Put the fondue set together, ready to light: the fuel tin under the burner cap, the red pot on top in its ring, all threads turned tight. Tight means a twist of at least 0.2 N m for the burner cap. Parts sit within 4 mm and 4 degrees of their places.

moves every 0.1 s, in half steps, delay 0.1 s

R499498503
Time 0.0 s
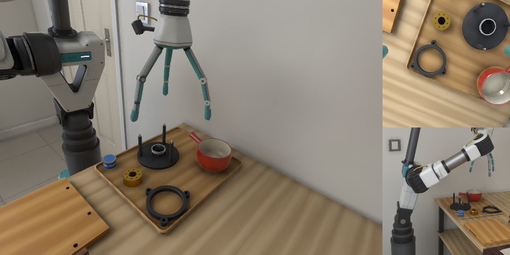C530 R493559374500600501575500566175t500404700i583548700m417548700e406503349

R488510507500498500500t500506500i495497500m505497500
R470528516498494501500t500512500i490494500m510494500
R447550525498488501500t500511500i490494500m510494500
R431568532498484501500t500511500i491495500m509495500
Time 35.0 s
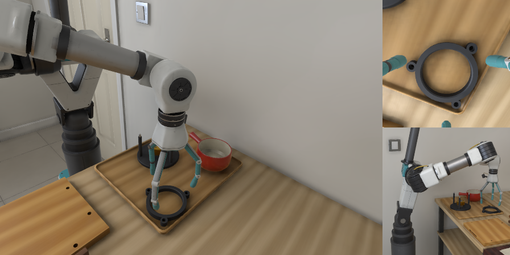C530 R495612359500600500567500426124t500431699i559535700m441534700e408512345

hold
hold
R502524503t500502500i500499500m501499500
R502550503498498501500t500503500i498498500m503498500
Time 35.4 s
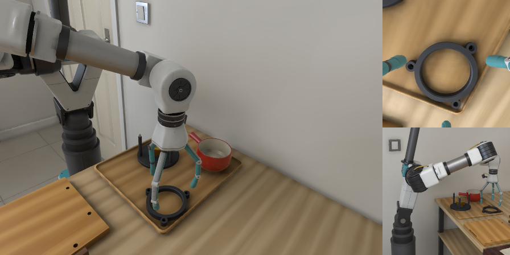C530 R495612359500600500567500426124t500432699i559534700m441534700e408512345

R500564504t500509501i490494501m511494501
R500556504t500502500i499500500m502499500e514526496
R499540503t500498500m497502500
R499530503t500502499i499500499m501499499
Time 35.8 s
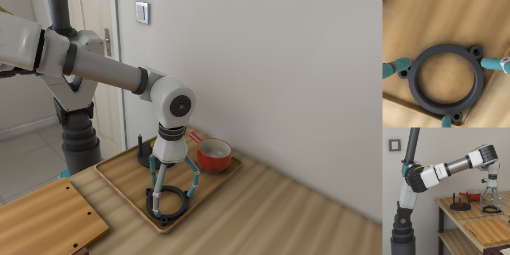C530 R495622360500600500567500426116t500436700i556533700m445532700e411517344

R501518502t500508500i492495500m505497500
R499510503t500505500i491494500m499500500
Rt500501500i501500500
Rt500507500i494496500m511494500
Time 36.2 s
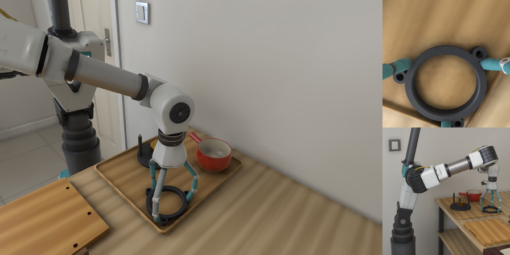C530 R495625360500600499567500426110t500439699i551530700m444532700e411518344

Rt500514499i485491499m521488499
Rt500520499i477487498m525486499
Ri477487498
hold
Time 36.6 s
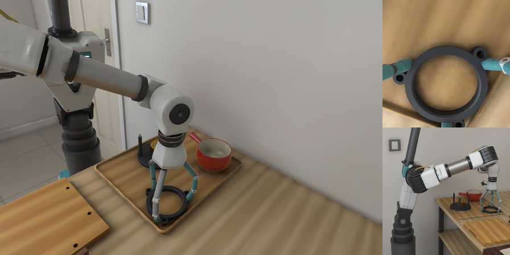C530 R495625359500600499567500426107t500442699i551530700m446532699e411518344

Rm523485499
hold
R501482502500494500500
R499452503500486500500
R501414506500474500500
R498382513500464500500e478458506
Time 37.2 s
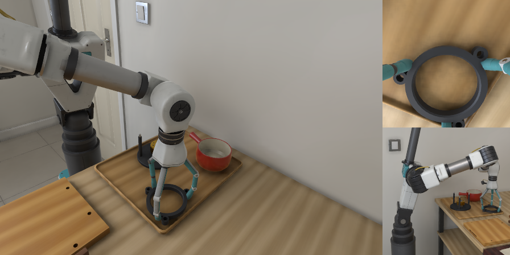C530 R495619359500600500572500431107t500442699i551530700m446532699e409516344

R494370532500458500500e479452512
R488374558500456500500e480448517
R479402590500454500500e490458518
R476432615500454500500e496462521
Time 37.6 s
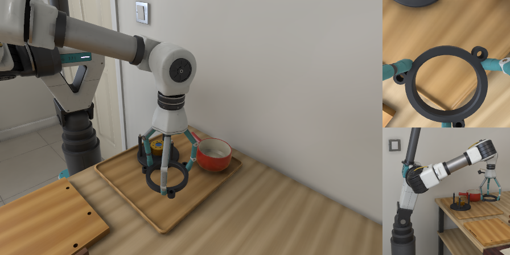C530 R493599367500600500587500451107t500442699i551530700m446532699e406507346

R468462633500454500500e508474521
R468484641501454502500e515482521
R468494641501454502500e523488523
R468496641501454502500e528488527
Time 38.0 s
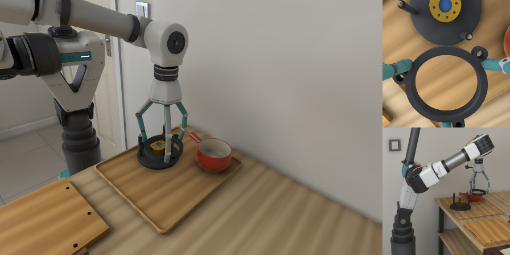C530 R489595387500600500596500473107t500442699i551530700m446532699e406503349

R470496632500456500500e532490530
R472496617500462500500e532492530
R479498585500472500500e522494522
R488498549
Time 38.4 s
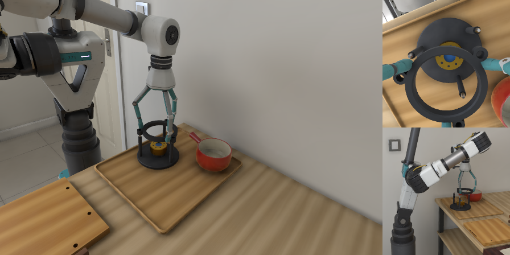C530 R483595408500600499600500498107t500442699i551530700m446532699e412501355

hold
hold
hold
hold
R499508505
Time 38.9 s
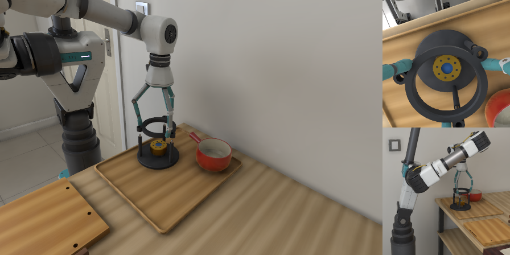C530 R482595412500600500600500502107t500442699i551530700m446532699e413500357

R498518508
R498526508
R500524507m523484499
R500522504
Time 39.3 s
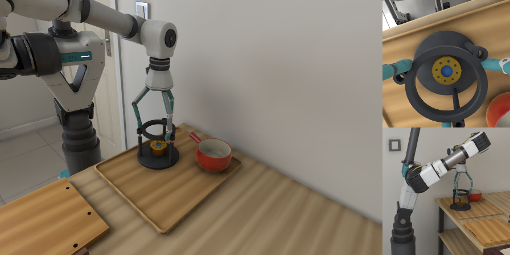C530 R482599413500600500600500502107t500442699i551530700m446531699e414502356

R499518503
R499512503
R499504503
hold
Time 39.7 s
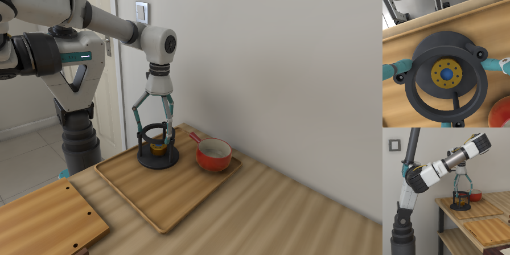C530 R482602413500600500600500502107t500442699i551530700m446531699e415503356

hold
Rt500509500i489493500m512492500
Rt500501500i500500501m500500501
Rt500499500i501500500m499500500
Rt500499500i501501500m499501500
R501496502t500498500i501501500m499501500
R502492503t500499500m499500500
R508476502500498500500t500493500i505503500m495502500
R522460501500496500500t500488501i510505500m491505500
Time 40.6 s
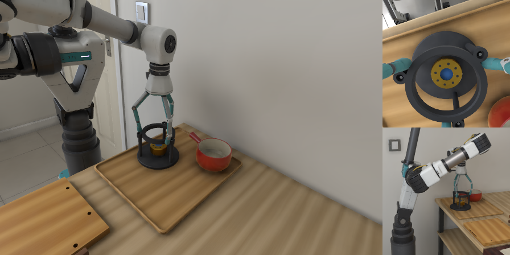C530 R482602413500600500600500502113t500439699i553531700m443533700e415503356

R553454496500492500500t500488501i511506500m490506500e519500516
R584462492500490500500t500493500m495503500e542514526
R608482489500490500500m500500499e561528536
R618502487500490500500m502499500e573542540
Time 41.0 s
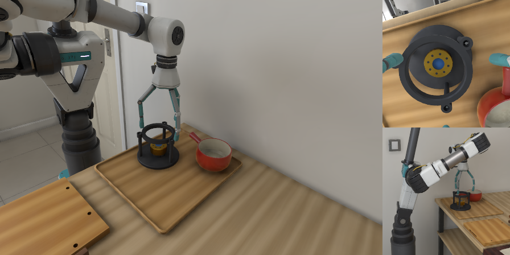C530 R492595412500600500600500507139t500425700i565538700m433538700e421504360

R622514485500490500500m501500500
R622520485498490501500
R620524486499490498500
R618524487499490498500
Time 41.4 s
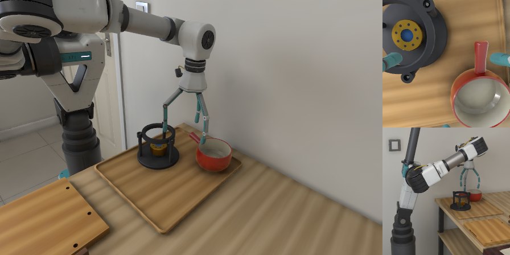C530 R510597409499600500599501512138t500425699i565538700m435538699e430510366

R603520489499492498500
R584516492499494498500e555546560
R553510496
hold
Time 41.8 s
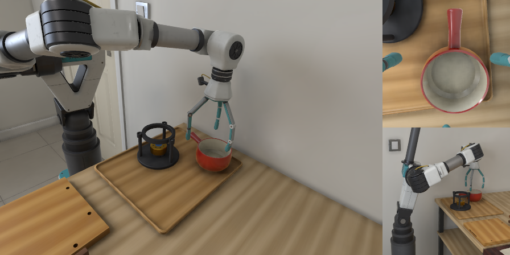C530 R528601407499600501599501517138t500425699i565538700m435538699e442520377

hold
hold
hold
hold
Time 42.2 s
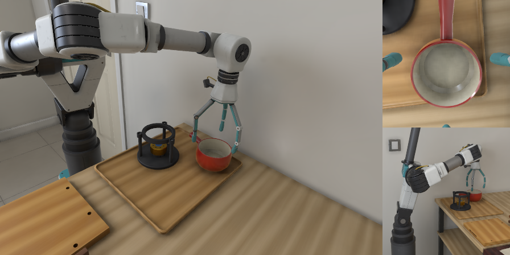C530 R531601407500600500598500517138t500425699i565538700m435538699e444521379

hold
hold
R496496500
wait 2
R498498501
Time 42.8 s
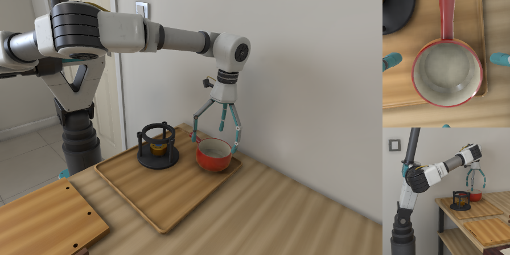C530 R531601407500600500598500517138t500425699i565538700m435538699e443521379

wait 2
R501532502
R501562502
R501578502500498500500
R501566502t500503500i499499499m502498500e510534497
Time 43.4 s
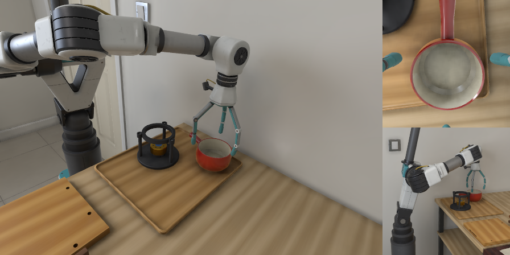C530 R531605407500600500598500517138t500425699i565538700m435538699e444524378

R499542503t500509500i494496499m507496500
Rt500512500i490494500m511494500
R499506503t500512500i489494500m511494500
Rt500503501i495497501m503498501
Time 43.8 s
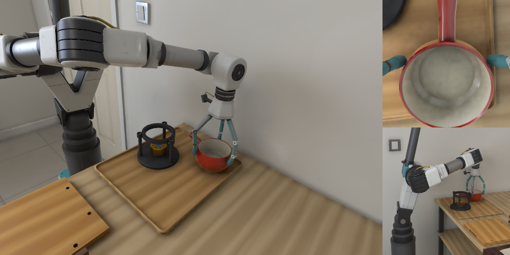C530 R532615407500600500598500518122t500433699i559534699m442534699e445528378

Rt500510501i485491501m513492501
R498500501t500519500i475485500m524486500
Rt500522499i473483499m527485499
Ri473483499
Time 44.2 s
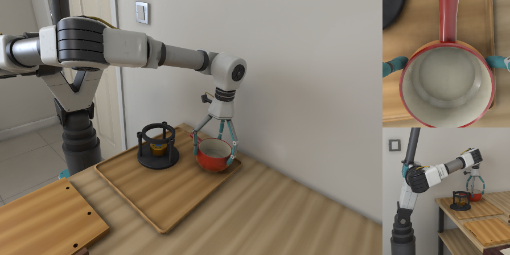C530 R532615407500600500598500518119t500435699i558534699m443533700e445528378

Rt500519500i472483499m527485499
hold
R499486503
R499458503500498500500
R497422502500496500500
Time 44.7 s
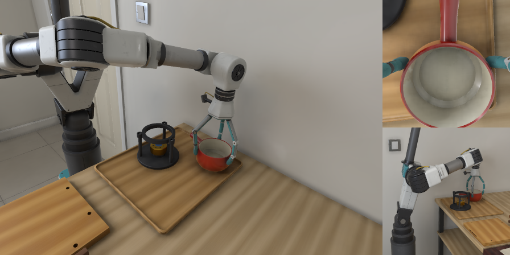C530 R532613407500600500598500518119t500436699i558534699m443533700e445527378

R492386502500494500500e486452508
R474372504500494500500e477438500
R452374506500494500500e462430483
R422396510500494500500
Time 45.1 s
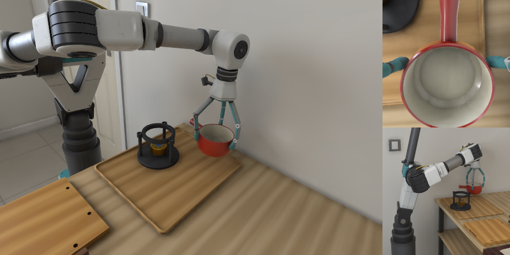C530 R530597407500600500598500521119t500436699i558534699m443533700e443520378

R395426512500492500500
R376454514498492501500m528486499e422446433
R367476515501492502500e418452433
R364488519501492502500
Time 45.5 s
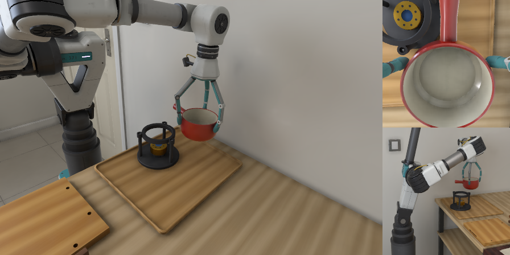C530 R510585409501600499596499526119t500436699i558534699m443534700e428506366

R363494517501494502500
R374496515501494502500
R390496515501494502500
R421496513e453486472
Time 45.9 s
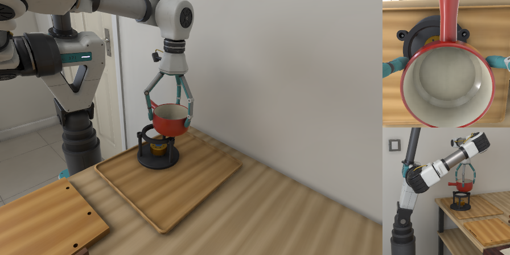C530 R490585411501600500596499529119t500436699i558534699m443534700e417502359

R456496508
R483496506
hold
hold
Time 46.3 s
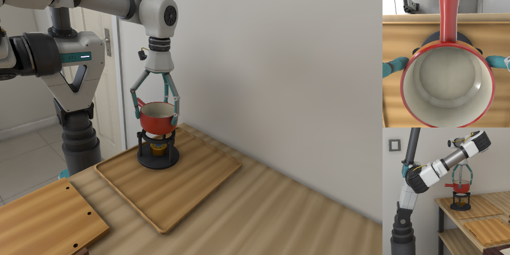C530 R482585412500600500595500531119t500436699i558534699m443534700e411500355

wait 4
R502496503
hold
hold
Ri471484499
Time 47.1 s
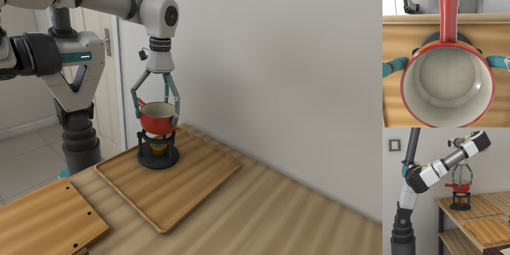C530 R482585412500600500595500531119t500436699i558534699m443534700e411500355

hold
hold
R498510504
R497522502
R497530502
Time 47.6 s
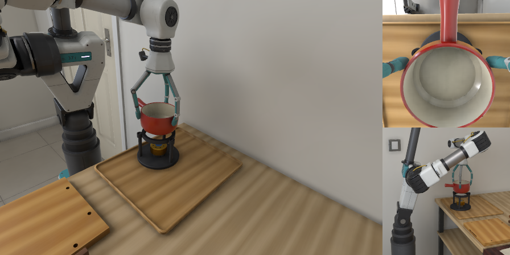C530 R482587412500600500595500531119t500436699i558534699m443534700e412500355

R498526501
R498514504
hold
R500498504
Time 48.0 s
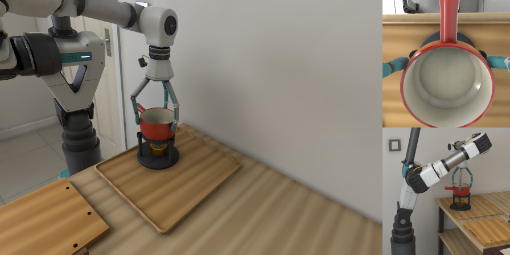C530 R482590412500600500595500531119t500436699i558534699m443534700e412502354

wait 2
R499500503t500509500i486492500m514493500
R499498503t500501500i499500500m500500501
Rt500499500i501500500m499500500
Rt500498500i501500500m499500500
Rt500498500i501500500m499501500
Rt500498500i502501500m498501500
Rt500492500i506503500m494503500
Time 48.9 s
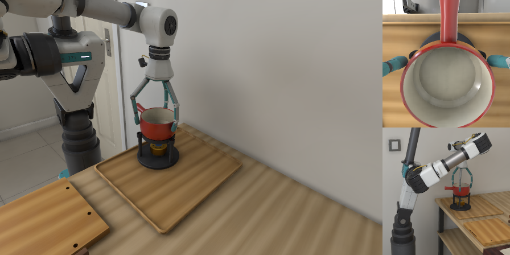C530 R482590412500600500595500531125t500433699i560536699m440535700e412502354

R499494503m495502500
R499480503i502501500
R501464502
R501438502i499499500e489478509
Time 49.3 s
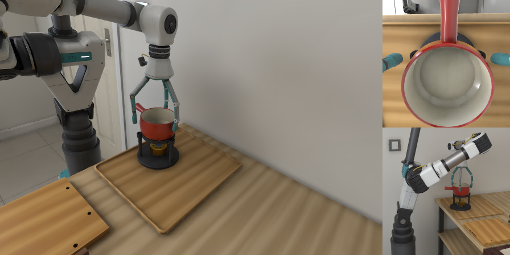C530 R482588412500600500595500531137t500426699i565538699m435537700e412501354

R499418503e486468515
R500402504
R500398504
R499406503
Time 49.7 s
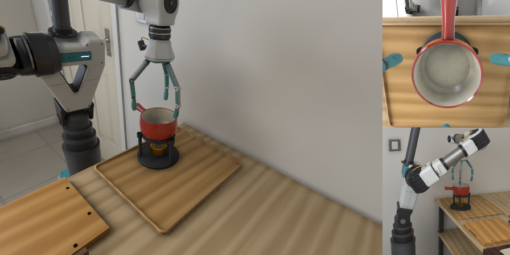C530 R482573412500600500595500531136t500426699i564538699m435537700e409496357

R499422503
R499450503
R500476504498500501500
hold
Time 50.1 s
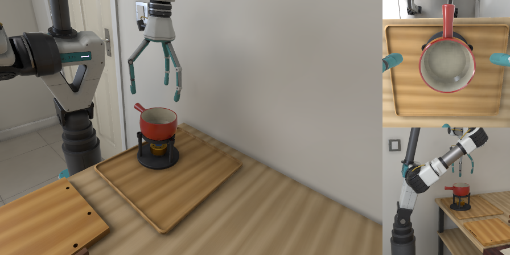C530 R482563412500600500595500531136t500426699i564538699m435537700e408493359

R500498504
hold
hold
hold
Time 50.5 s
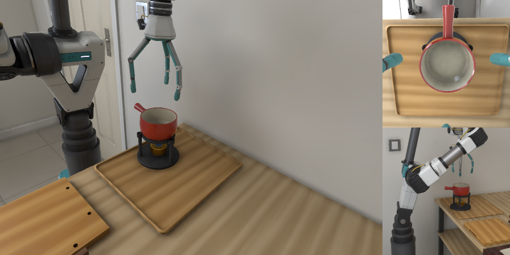C530 R482563412500600500595500531136t500426699i564538699m435537700e408493359

hold
hold
hold
hold
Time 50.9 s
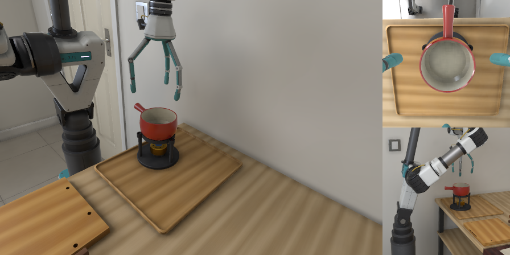C530 R482563412500600500595500531136t500426699i564538699m435537700e408493359

hold
hold
hold
hold
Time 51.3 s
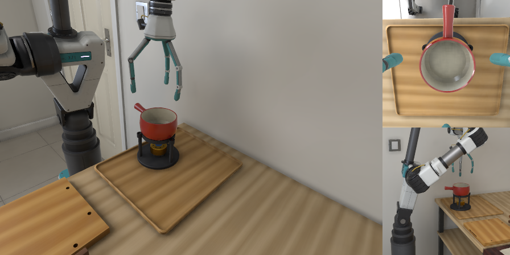C530 R482563412500600500595500531136t500426699i564538699m435537700e408493359

done
